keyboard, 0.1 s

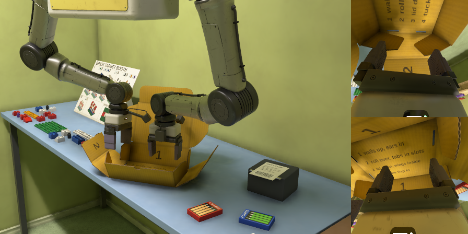R -32 481 1258, 0 100 0, 94 0 -35, 80. L -195 459 1300, -4 99 -11, -39 -12 -91, 93. Base. Camera 556, 0 27 96, 100 -1 0

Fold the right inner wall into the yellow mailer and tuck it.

R> d10 r17 s6 x40
